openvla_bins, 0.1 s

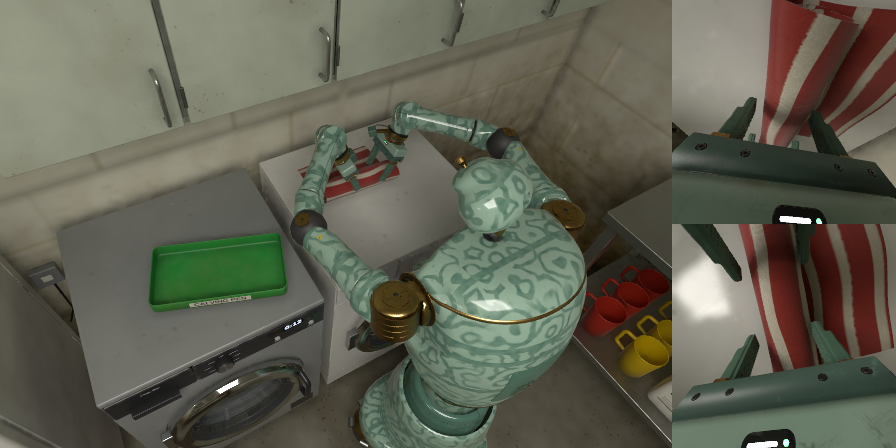R 132 -178 1471, -38 70 61, -46 -71 53, 73. L 47 -146 1441, 30 44 85, -46 -72 53, 73. Base. Camera 1105, 5 -62 -79

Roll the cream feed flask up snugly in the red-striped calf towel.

126 128 133 130 128 127 141 126 129 133 128 128 127 141 128 128 128
